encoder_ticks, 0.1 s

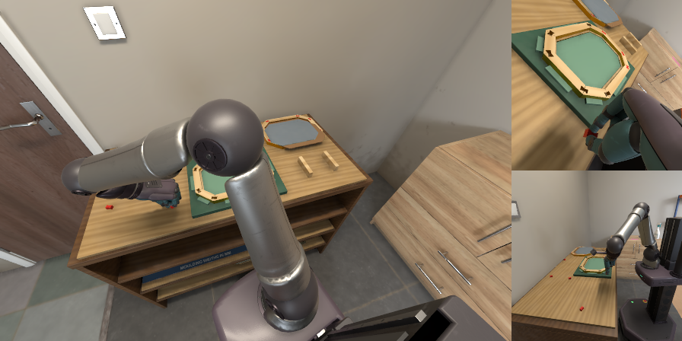R joints -18 26 28 92 -37 94 142, 434 179 94, 0 0 -100, 4 -100 0, 0, tips 15 36 124, 17 54 125, 7 44 66, -10 40 58, -21 40 53. Torso joints 536. Base. Camera 11 116 602, 59 -34 -73, -49 -87 0
1843,2342,2370,3093,1625,3116,3660,0,15,36,124,17,54,125,7,44,66,-10,40,58,-21,40,53,536,0,0,2048

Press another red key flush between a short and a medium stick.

1927,2294,2343,3147,1576,3027,3529,1,17,48,120,18,41,120,7,44,64,-10,41,57,-21,41,51,536,0,0,2048
